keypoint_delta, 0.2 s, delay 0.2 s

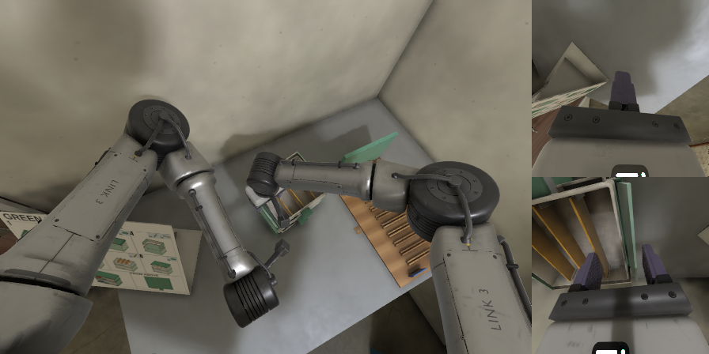R 0 662 229, 0 100 0, -81 0 -59, 63. L -48 616 21, -14 97 20, 55 24 -80, 0. Base. Head 17 66. Camera 815, 0 91 41, 100 0 0

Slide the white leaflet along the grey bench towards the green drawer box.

R501513499497501499504501505 L500500500 B500500500
